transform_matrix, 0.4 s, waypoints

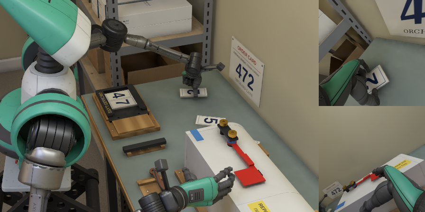R 435 -254 251, 33 90 -28, 94 -32 10, 96, tips 15 -12 123, 21 106 124, 4 106 125, -13 107 122, -28 104 102. L 574 514 11, -1 -1 -100, -16 -99 1, 33, tips 16 -14 109, 16 -79 109, 6 -44 66, -10 -42 59, -21 -41 54. Base. Camera 154 -1290 1157, 12 83 -55, 99 -15 -1
right matrix: -0.001 0.943 0.334 0.435 0.296 -0.319 0.900 -0.254 0.955 0.099 -0.279 0.251; gripper: 0.096; thumb: 0.015 -0.012 0.123; index: 0.021 0.106 0.124; middle: 0.004 0.106 0.125; ring: -0.013 0.107 0.122; little: -0.028 0.104 0.102
left matrix: 0.987 -0.162 -0.011 0.574 -0.163 -0.987 -0.010 0.514 -0.009 0.012 -1.000 0.011; gripper: 0.033; thumb: 0.016 -0.014 0.109; index: 0.016 -0.079 0.109; middle: 0.006 -0.044 0.066; ring: -0.010 -0.042 0.059; little: -0.021 -0.041 0.054
base: 0.000 0.000 0.000

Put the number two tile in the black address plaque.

right matrix: -0.001 0.943 0.334 0.434 0.296 -0.319 0.901 -0.255 0.955 0.099 -0.278 0.251
left matrix: 0.957 -0.286 0.051 0.560 -0.287 -0.957 0.025 0.505 0.042 -0.039 -0.998 0.055; gripper: 0.017; thumb: 0.016 -0.032 0.104; index: 0.018 -0.062 0.103; middle: 0.006 -0.045 0.065; ring: -0.011 -0.042 0.058; little: -0.021 -0.041 0.053
